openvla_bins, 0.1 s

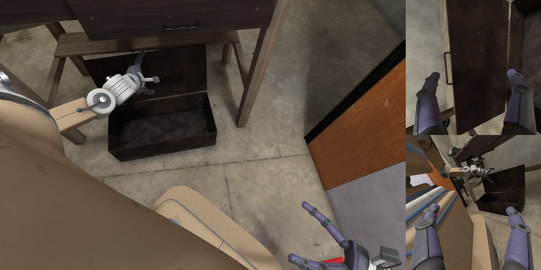R 223 214 452, -83 -47 31, 53 -46 71, 126, tips 0 -74 146, 0 74 147. L -216 -240 784, 10 -47 88, 12 88 46, 126, tips 0 74 146, 0 -75 147. Camera 980, 0 -45 -89

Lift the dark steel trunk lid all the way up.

128 128 128 128 128 128 255 128 128 128 128 128 128 130 136 124 128 128 128 255 128 128 128 128 128 128
